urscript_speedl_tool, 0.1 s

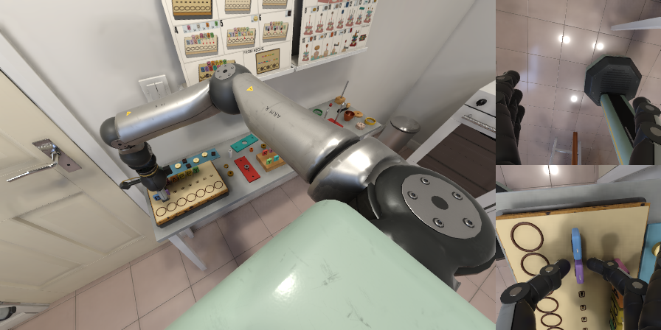R -307 590 347, -3 100 5, -50 -6 86, 18, tips 0 -19 144, 23 94 137, 0 17 146, -23 93 137. L -479 400 -47, 0 100 0, 80 0 61, 126, tips 0 76 145, 23 -74 147, 0 -74 147, -23 -74 147. Base. Head -37 51. Camera 660, 0 77 63, 100 0 0

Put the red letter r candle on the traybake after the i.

speedl(in_tool([-0.003, 0.001, -0.020, 0.00, 0.00, 0.00]), a=5) # right
rq_move(216) # right
set_thumb([0.000, 0.000, 0.000]) # right
set_index([0.000, 0.000, 0.000]) # right
set_middle([0.000, 0.000, 0.000]) # right
set_ring([0.000, 0.019, -0.020]) # right
speedl(in_tool([0.000, 0.000, 0.000, 0.00, 0.00, 0.00]), a=5) # left
rq_move(0) # left
set_thumb([0.000, 0.000, 0.000]) # left
set_index([0.000, 0.000, 0.000]) # left
set_middle([0.000, 0.000, 0.000]) # left
set_ring([0.000, 0.000, 0.000]) # left
set_base([0.000, 0.000, 0.00])
set_head([0.00, 0.00])
